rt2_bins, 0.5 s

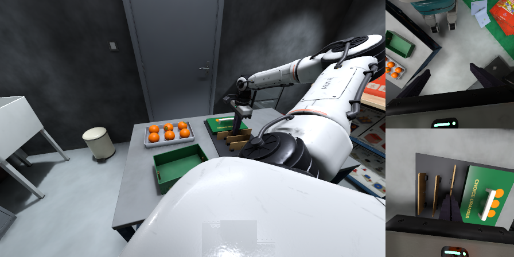R 150 -686 50, 0 0 -100, 59 -81 0, 2. L 438 47 440, 0 0 -100, 0 100 0, 128. Base. Head -64 35. Camera 108 -79 476, 35 -73 -58, -90 -43 0

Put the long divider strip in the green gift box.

0 128 128 150 128 128 128 255 128 128 128 128 128 128 0 128 128 128 128 128
